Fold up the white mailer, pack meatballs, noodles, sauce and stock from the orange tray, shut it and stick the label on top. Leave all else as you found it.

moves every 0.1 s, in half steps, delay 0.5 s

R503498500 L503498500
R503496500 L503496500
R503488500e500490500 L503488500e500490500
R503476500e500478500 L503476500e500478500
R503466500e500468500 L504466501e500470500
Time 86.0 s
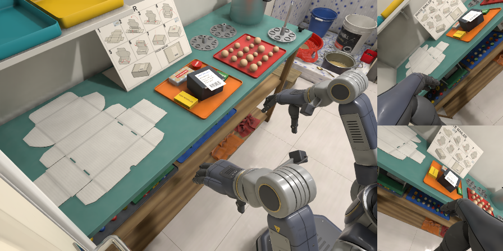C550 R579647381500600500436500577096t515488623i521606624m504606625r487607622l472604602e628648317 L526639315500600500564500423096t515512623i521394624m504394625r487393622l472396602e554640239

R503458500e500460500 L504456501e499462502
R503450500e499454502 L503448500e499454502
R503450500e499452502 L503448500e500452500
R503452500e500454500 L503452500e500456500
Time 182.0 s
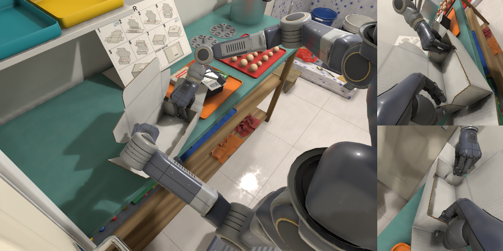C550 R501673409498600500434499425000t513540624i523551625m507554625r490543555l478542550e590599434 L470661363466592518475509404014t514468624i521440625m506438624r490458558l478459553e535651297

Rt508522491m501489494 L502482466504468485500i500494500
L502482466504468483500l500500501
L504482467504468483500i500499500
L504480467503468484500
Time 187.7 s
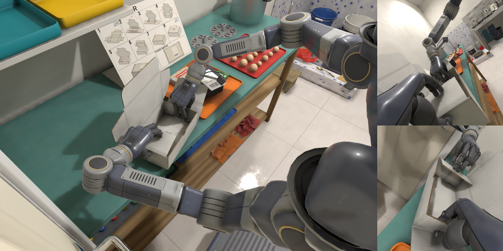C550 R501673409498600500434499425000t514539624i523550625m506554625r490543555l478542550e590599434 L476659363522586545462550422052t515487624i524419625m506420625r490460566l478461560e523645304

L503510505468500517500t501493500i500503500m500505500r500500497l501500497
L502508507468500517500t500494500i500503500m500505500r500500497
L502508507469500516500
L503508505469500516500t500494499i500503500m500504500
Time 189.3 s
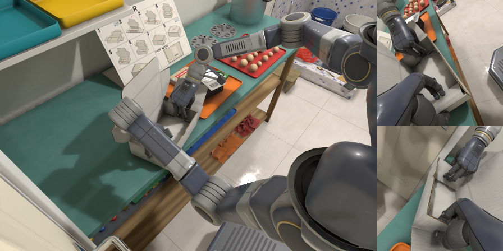C550 R501673409498600500434499425000t514539624i523550625m506554625r490543555l478542550e590598434 L476667363488596475458472414029t515474624i523431625m506430625r490459562l479460556e521642310

L502506501484500510500t501485496i499505499m500507498r500500499l500500499
L500506503485500509500t501484496i500504499r500500499
L502506504484502507500t501484495i500504499r500500499
R503510500500500497500 L503506505484502507500t501484495m500504498r499500499
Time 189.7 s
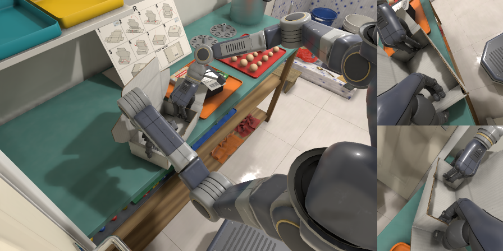C550 R501673409498600500434499425000t514539624i523550625m506554625r490543555l478542550e590598434 L476668362481590462461457419021t515471623i523435624m506434624r490459561l479460555e520640312

L505506504489500504500t501483495i500503499m499504498r499499499l500499499
L505504504496500502500t501482494r500499499
Lt501481494m500505499r500499499
Lt502479493i499504499m500506498r500500499l501500499
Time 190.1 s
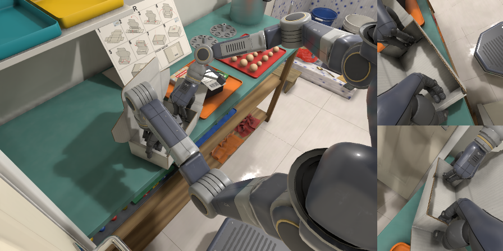C550 R501673409498600500434499425000t514539624i524550625m506554625r490543555l478542550e590599434 L475668361475583451464445425014t516468623i523439624m506438623r490458560l478460554e519639314

R503510500 Lr500500499
Lt502478492i499505499m499507498r500500499
L503502503507500495500t502477491
L503502503515500491500t502476491i499506498m500508497r500499499l500499499
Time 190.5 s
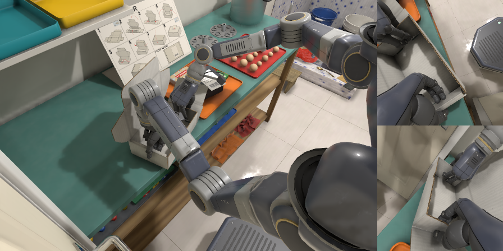C550 R501673409498600500434499425000t514539624i524550625m506554625r490543556l478542550e590598434 L475668361474581447465441427014t515468623i523440623m506438623r490457558l478459553e519638314

Rt509523490 L502502501518500491500
L502502501519502490500m500508496r500499499
L502502501519502490500t502477491i499509497m499510496
L502500501520500491500m499509497r500500499
L500500500522500489500e511508493
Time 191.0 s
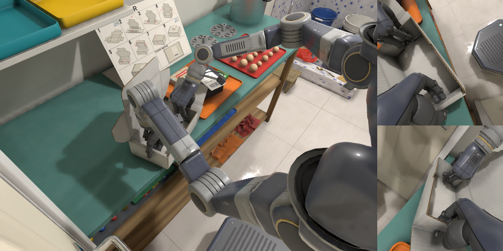C550 R501673409498600500434499425000t514539624i524550625m506554625r490543556l478542550e590598434 L475668361477585453463447423011t515465622i523440624m506439623r490457557l479459552e519639313

L501500498522500489500t502476491i499508498m500509497
L501500498522500489500
L500500500522502489500i499509497m500509496
L500500500520502488500
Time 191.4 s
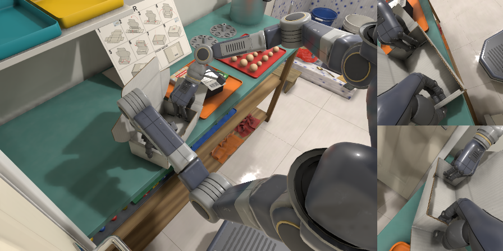C550 R501673409498600500434499425000t515539624i524550625m506554625r490543556l478542550e590598434 L475668361483593466460462417006t515463622i522442623m506442622r490457556l478458551e520641310

L501502498522500489500i499510496m499510496
L501502498523500488500
L498500499523500488500
L498500499522500489500m500510495
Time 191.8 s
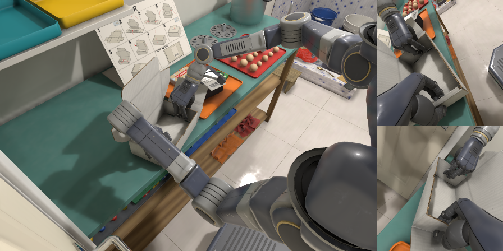C550 R501673409498600500434499425000t515539624i524550625m506554625r490543556l478542550e590598434 L475668360490598482457480412005t514462622i522443624m506442623r490457556l478458551e522643309

L500502497522500489500
L500502497523500488500
L500500500522500489500
L502500501514500493500
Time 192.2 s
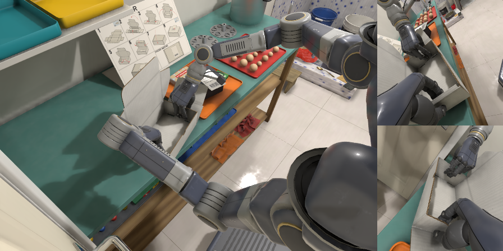C550 R501673409498600500434499425000t515539624i524550625m506554625r490543556l478542550e590598434 L475668360499600498456497410004t514461622i523443624m505443624r490457556l478458551e522644306

hold
L503500503503502500500m500511493
Rt510523490i497492496m499487492
hold
